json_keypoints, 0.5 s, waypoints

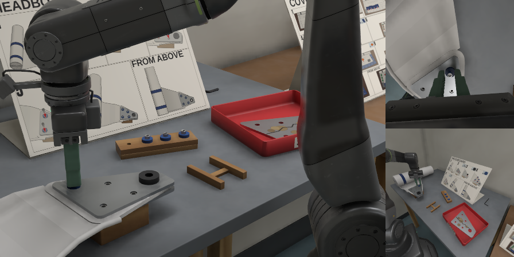R 322 325 76, 0 0 -100, 96 -28 0, 19. Base. Camera -519 575 530, 81 -44 -40, -47 -88 1
{"arm": {"points": [322.0, 324.8, 196.4, 303.4, 330.1, 76.5, 340.6, 319.2, 76.4]}, "base": [0.0, 0.0, 0.000]}

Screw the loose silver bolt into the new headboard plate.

{"arm": {"points": [321.6, 325.4, 196.2, 307.1, 312.5, 76.2, 336.5, 337.7, 76.2]}}
